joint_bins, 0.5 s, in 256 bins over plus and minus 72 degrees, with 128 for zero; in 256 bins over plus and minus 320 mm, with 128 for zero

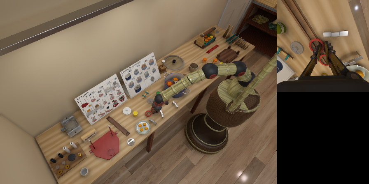R joints -58 46 26 61 -13 47 9, 456 590 29, 14 -8 -99, -83 53 -16, 16. Torso joints 246. Base. Camera 13 1244 1435, 41 -40 -82, -70 -72 0

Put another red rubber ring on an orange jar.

128 128 128 128 128 128 128 0 128 128 128 128
